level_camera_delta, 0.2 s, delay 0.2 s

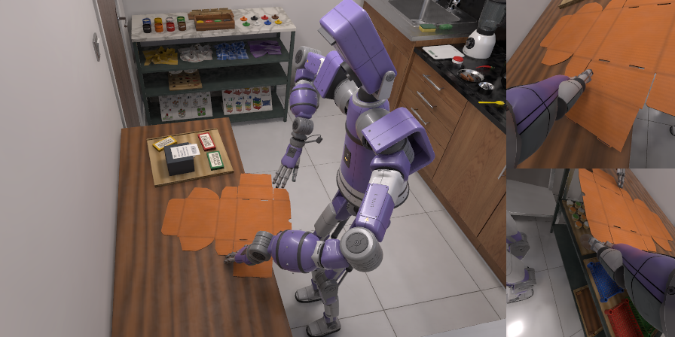R 201 1191 1273, 10 98 15, -58 18 -80, 29, tips 56 104 74, 27 143 97, 5 153 102, -17 144 97. L 31 1174 772, 26 96 -8, 76 -25 -59, 29, tips 56 -104 74, 27 -141 101, 4 -155 100, -17 -145 97. Base. Camera 2030, 2 67 74, 100 -2 0

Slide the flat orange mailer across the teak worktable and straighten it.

R471500507500490500500t500500500i500500500m500500500r499499502 L521502502500492500499t500500500i500497496m501502502r500500500 B500500500
